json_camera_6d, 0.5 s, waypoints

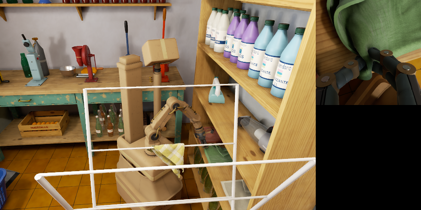R 335 288 1471, 38 88 29, -17 38 -91, 1, tips 0 -9 121, 10 6 123, -10 8 121. Camera 1453, 0 -88 -48
{"arm": {"position": [0.335, 0.288, 1.471], "rotation": [0.909, -0.300, -0.290, -0.166, 0.376, -0.912], "gripper": 0.001, "thumb": [0.000, -0.009, 0.121], "index": [0.010, 0.006, 0.123], "middle": [-0.010, 0.008, 0.121]}}

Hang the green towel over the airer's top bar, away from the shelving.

{"arm": {"position": [0.248, 0.205, 1.350], "rotation": [0.831, -0.417, -0.368, -0.208, 0.381, -0.901], "gripper": 0.000, "thumb": [0.000, 0.022, 0.098], "index": [0.010, -0.023, 0.105], "middle": [-0.010, -0.015, 0.108]}}
